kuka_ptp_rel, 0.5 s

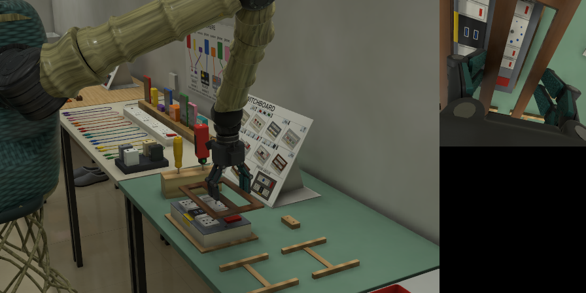R joints 125 39 22 124 -89 -41 -9, 583 -269 116, 1 -2 -100, 97 -22 1, 87. Torso joints 834. Base. Camera -431 -1473 789, 60 73 -32, 77 -64 -2

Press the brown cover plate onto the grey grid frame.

PTP_REL {A1 -4.25, A2 -4.35, A3 1.22, A4 0.12, A5 -4.61, A6 2.54, A7 7.85}
GRIP(75.7)
